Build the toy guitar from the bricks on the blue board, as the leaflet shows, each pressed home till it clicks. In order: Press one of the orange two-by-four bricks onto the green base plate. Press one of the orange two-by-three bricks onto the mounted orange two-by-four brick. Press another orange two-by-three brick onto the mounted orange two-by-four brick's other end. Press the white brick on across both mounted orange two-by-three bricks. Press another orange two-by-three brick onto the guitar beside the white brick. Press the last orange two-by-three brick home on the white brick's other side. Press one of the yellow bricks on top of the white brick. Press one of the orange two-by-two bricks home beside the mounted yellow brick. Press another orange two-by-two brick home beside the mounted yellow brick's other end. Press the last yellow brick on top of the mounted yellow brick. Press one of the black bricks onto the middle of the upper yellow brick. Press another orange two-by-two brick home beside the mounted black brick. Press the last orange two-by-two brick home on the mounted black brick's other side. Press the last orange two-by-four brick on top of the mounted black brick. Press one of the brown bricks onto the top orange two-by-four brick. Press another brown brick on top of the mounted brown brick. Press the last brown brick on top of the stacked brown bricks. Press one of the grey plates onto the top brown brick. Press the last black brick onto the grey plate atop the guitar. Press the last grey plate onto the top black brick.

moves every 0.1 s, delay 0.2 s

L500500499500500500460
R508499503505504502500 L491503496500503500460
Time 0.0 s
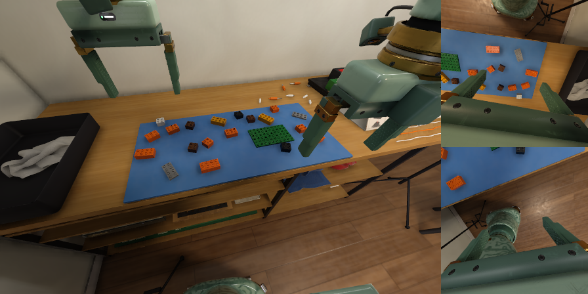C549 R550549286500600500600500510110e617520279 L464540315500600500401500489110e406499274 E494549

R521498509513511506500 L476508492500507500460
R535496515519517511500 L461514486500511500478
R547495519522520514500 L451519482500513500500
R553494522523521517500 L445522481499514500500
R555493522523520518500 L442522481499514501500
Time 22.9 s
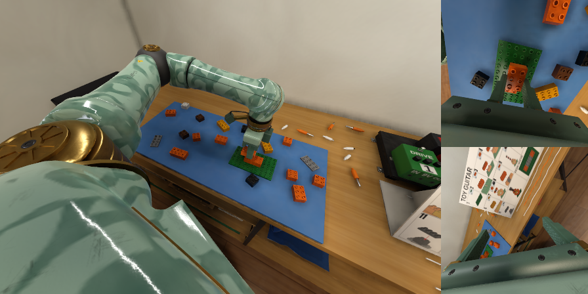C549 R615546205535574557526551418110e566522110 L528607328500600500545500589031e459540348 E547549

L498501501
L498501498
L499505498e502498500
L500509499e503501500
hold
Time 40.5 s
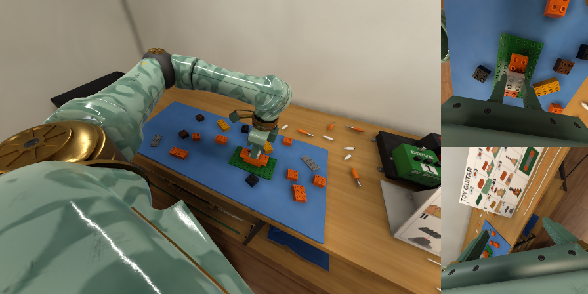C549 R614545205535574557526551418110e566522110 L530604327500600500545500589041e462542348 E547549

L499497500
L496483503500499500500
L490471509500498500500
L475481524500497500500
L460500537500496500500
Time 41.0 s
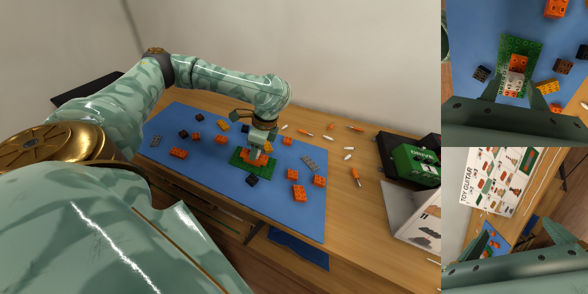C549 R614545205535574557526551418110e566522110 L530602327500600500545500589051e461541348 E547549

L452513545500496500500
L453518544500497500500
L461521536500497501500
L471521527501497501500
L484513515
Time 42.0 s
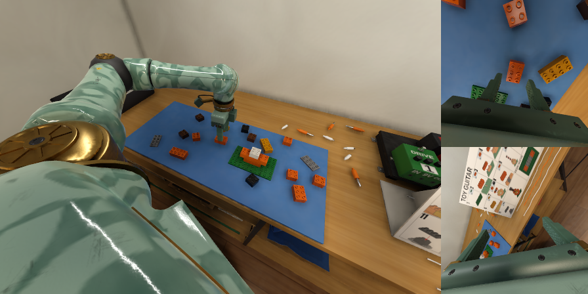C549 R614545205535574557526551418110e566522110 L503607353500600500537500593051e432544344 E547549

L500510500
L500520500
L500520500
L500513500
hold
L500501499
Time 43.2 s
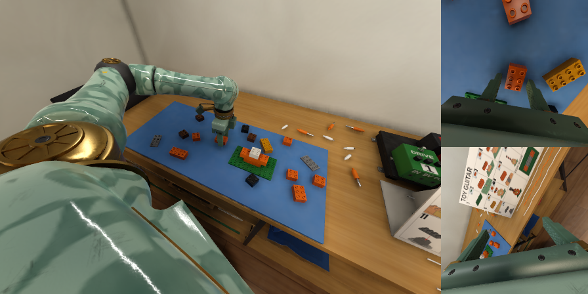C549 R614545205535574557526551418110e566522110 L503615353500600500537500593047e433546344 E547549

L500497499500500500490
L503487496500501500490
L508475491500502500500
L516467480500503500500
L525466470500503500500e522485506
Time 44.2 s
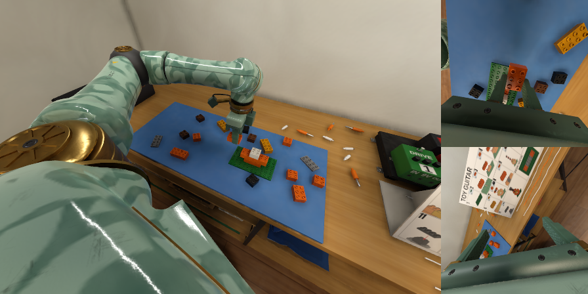C549 R615546205535574557526551418110e566522110 L517598338499600501543499590031e446540348 E547549

hold
hold
hold
L502503498
L505507496
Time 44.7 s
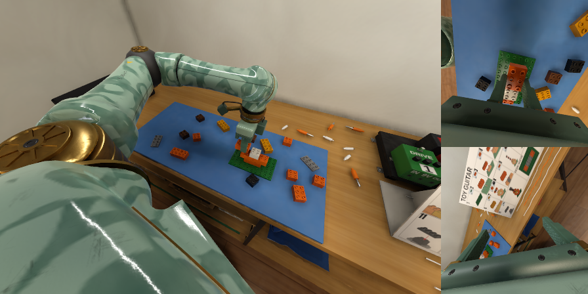C549 R615546205535574557526551418110e566522110 L522601331499600500545500589031e452541348 E547549

L505508496
L502506498
L501503501
L501502503
L500506502
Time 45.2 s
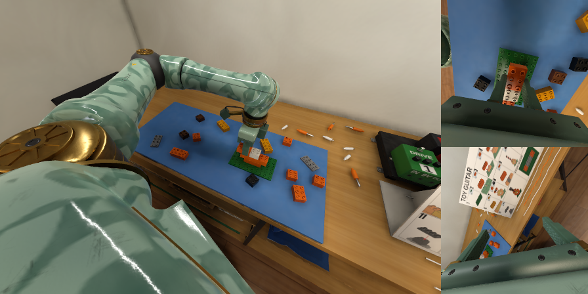C549 R615546205535574557526551418110e566522110 L524603330499600500545500589031e454542348 E547549

L499508500
L499509500
L499506500
L499504500
L498502500
L499501500
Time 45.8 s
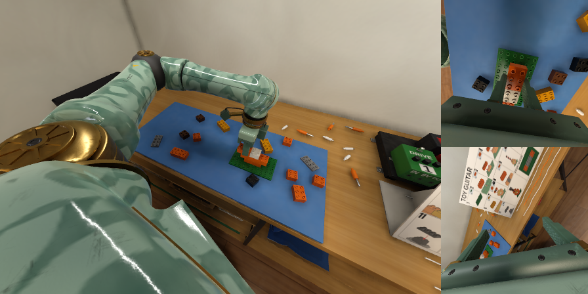C549 R615546205535574557526551418110e566522110 L524605331500600500545500589031e455543348 E547549

hold
hold
L499501500500500500520
hold
hold
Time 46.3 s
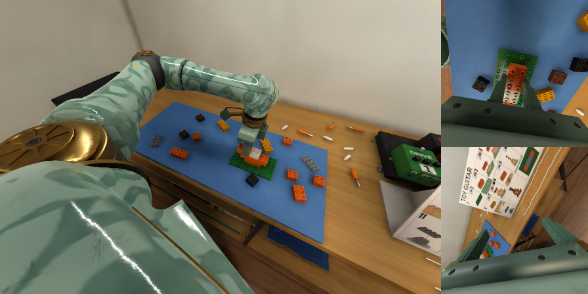C549 R615546205535574557526551418110e566522110 L524605330500600500545500589031e454543348 E547549

hold
L501490498500503500500
L505474495500509500500
L517471485500518500500
L533483471500529500500
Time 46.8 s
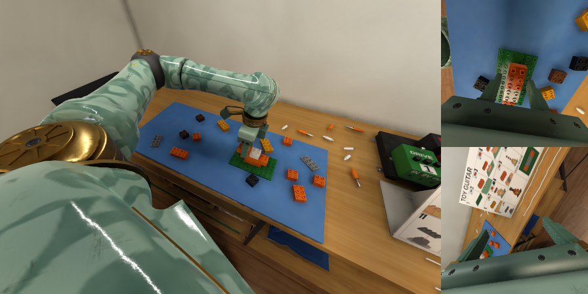C549 R615546205535574557526551418110e566522110 L524602330500600500548500588051e454543348 E547549

L545499461500537500500
L550510457500541500500
L550515457500543499500
L549516457500543499500
L545518461500540499500
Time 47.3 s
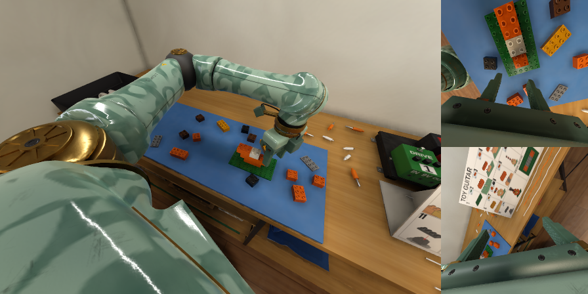C549 R615546205535574557526551418110e566522110 L544599313499600500589501545051e476542346 E547549

L536521469500536499500
L523517480500527499500
L510509491500513499500
hold
L499500500500500499500
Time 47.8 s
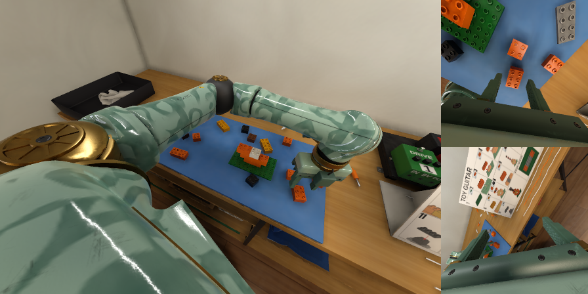C549 R615546205535574557526551418110e566522110 L562608297499600500599501485051e500553334 E547549

hold
hold
L500511500
L499520500
L499520500
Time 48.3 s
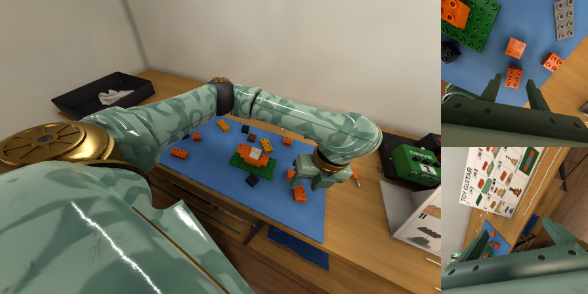C549 R615546205535574557526551418110e566522110 L562608297500600500599500484051e500554334 E547549

L500513501
L500506500
hold
hold
L499500500
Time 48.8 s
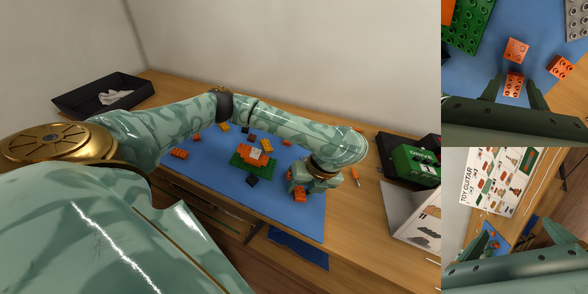C549 R615546205535574557526551418110e566522110 L562616297500600500599500484051e499559333 E547549

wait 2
L500499500500501500460
L500499500500501500460
L500500500500500500463
hold
L499494500500499500500
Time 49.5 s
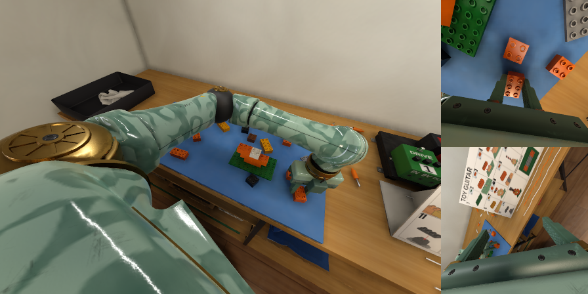C549 R615546205535574557526551418110e566522110 L562616297500600500599500484031e499559333 E547549

L497483502500497500500
L492472509500488500500
L483467519500475500500
L475470528500464500500
L470476533499457501500
L468483536499454501500
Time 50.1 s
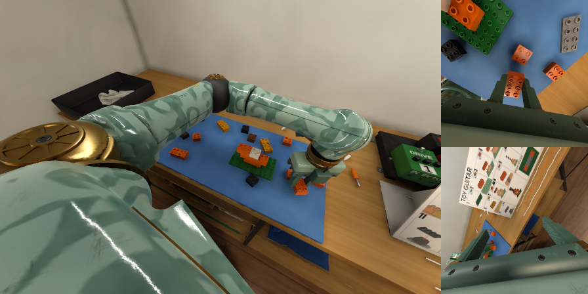C549 R615546205535574557526551418110e566522110 L559606301501600500600499503031e496551337 E547549

L466488537500453501500
L470496533500455501500
L478506524500459500500
L488510514500470500500
L495506505500486501500
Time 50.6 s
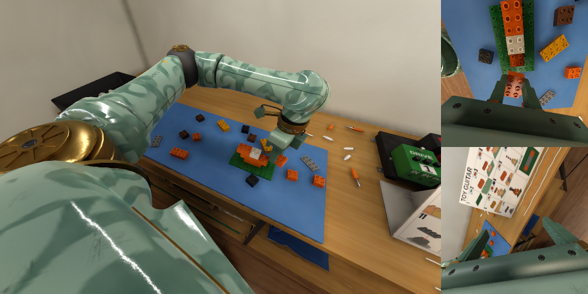C549 R615546205535574558526551418110e566522110 L543598319500600500567500574031e476539346 E547549

hold
L500499500500500500500
hold
L498502501
L495505503
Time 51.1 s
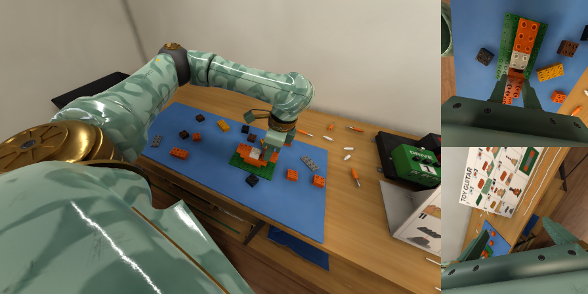C549 R615546205535574557526551418110e566522110 L540601322499600500545500589031e472539347 E547549

L494507503
L496507502
L498505500
L499503498
L499504498
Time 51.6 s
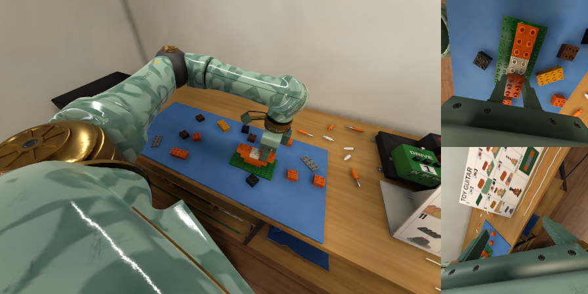C549 R615546205535574557526551418110e566522110 L538603324500600500545500589031e470541347 E547549

L499508499
L500509500
hold
L500505500
L500503500
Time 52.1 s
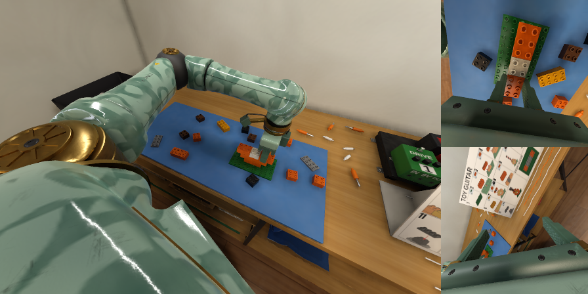C549 R615546205535574557526551418110e566522110 L538605323500600500545500589031e470542347 E547549

L500502500
hold
hold
L500501500500500500520
hold
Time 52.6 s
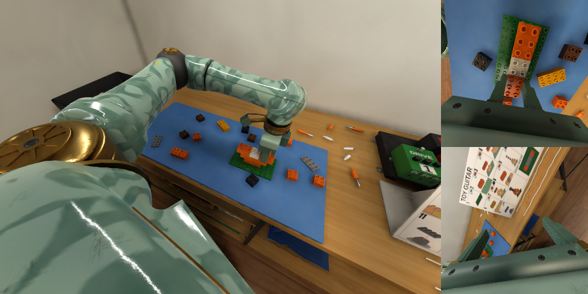C549 R615546205535574557526551418110e566522110 L538605323500600500545500589031e470542347 E547549

hold
hold
L500491500500503500500
L500477501500508500500
L503471510500518500500
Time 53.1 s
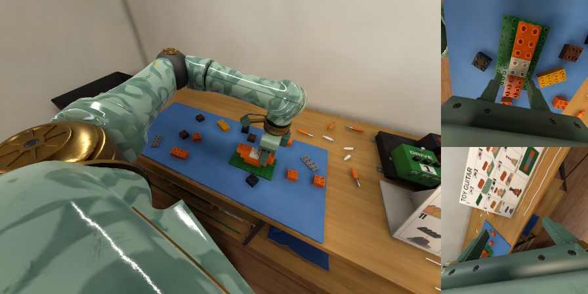C549 R615546205535574557526551418110e566522110 L538605323500600500545500589051e470542347 E547549

L509477525500530500500
L515494538500538500500
L518514545500542499500
L515527540501542499500
L509533527501539499500
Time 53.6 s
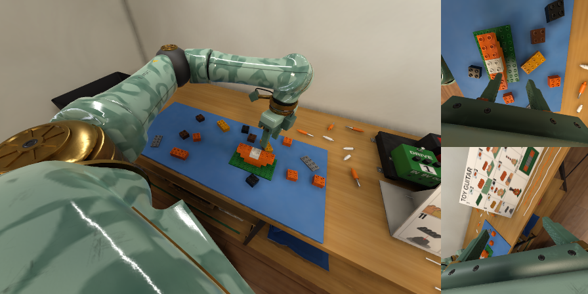C549 R615546205535574557526551418110e566522110 L543596335500600500581500559051e471540347 E547549

L505526514501529500500
L502514505501514500500
L500504501501504499500
hold
hold
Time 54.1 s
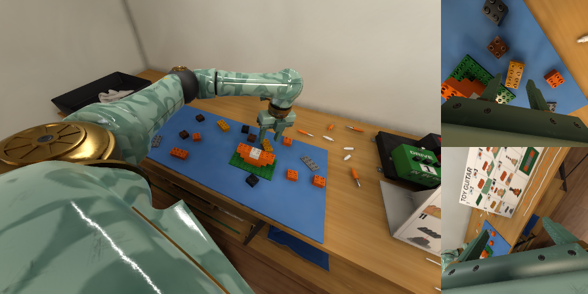C549 R615546205535574557526551418110e566522110 L546608345500600500599500513051e474552345 E547549

L501510499
L501520499
L500520500
L499513500
L499506500
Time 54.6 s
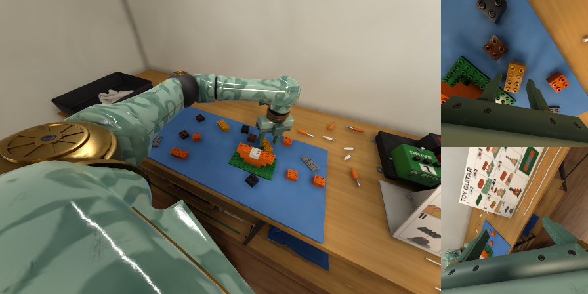C549 R615546205535574557526551418110e566522110 L547613345500600500599500513051e474554345 E547549

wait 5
L500499499
hold
hold
hold
L500499500500500500460
L500499500500500500460
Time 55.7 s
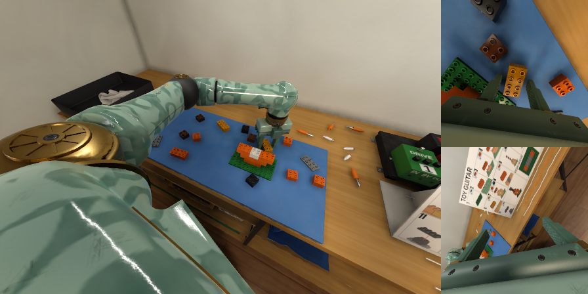C549 R615546205535574557526551418110e566522110 L547616345501600500599499513051e474556345 E547549

L499500500500500500460
L499500500500500500490
L498492499500498500490
L497478497500495500490
L493464492500486500500
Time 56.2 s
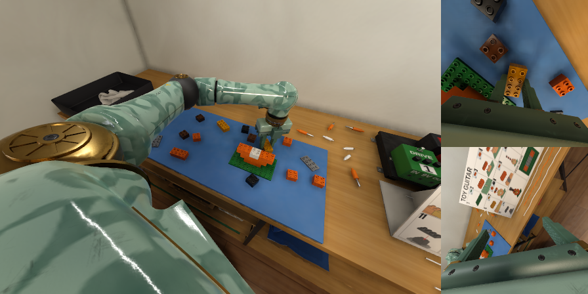C549 R615546205535574557526551418110e566522110 L546615345500600500599500513031e474556345 E547549

L487454485500472500500
L479455476499461501500
L472465467499456501500
L470482466499456501500
L474501472499459501500
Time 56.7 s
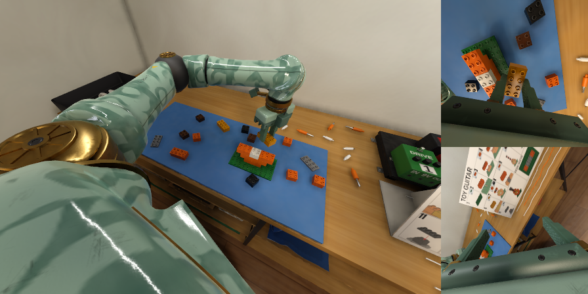C549 R615546205535574557526551418110e566522110 L540596337501600501584499555031e469544347 E547549

L483509481498469501500
L492507491499485501500
hold
hold
hold
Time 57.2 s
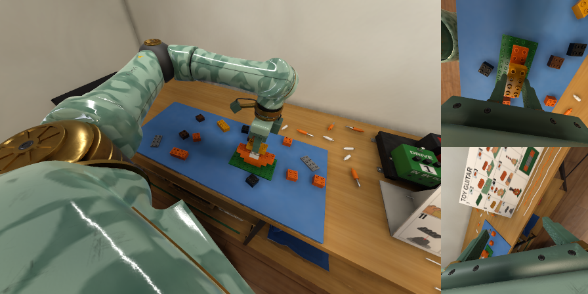C549 R615546205535574557526551418110e566522110 L531596327500600500545500589031e462538348 E547549

L501506499500499500500
L502511499
L501509500
L499503501
L498501500
L497503499
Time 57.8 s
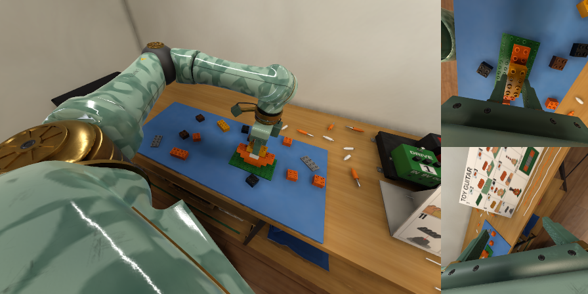C549 R615546205535574557526551418110e566522110 L531598327499600500545500590031e462539348 E547549

L499507499
L500512499
L500513500499500500500
L499510500
L499505500
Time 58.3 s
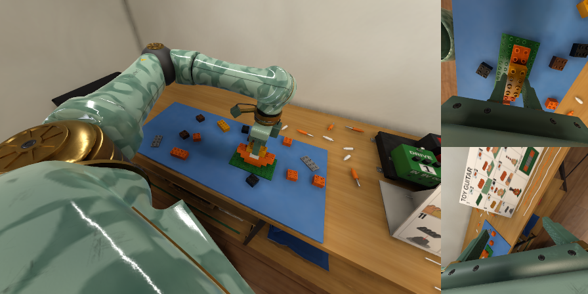C549 R615546205535574558526551418110e567522110 L531600327500600501545499589031e463540348 E547549

L499501500
hold
hold
hold
hold
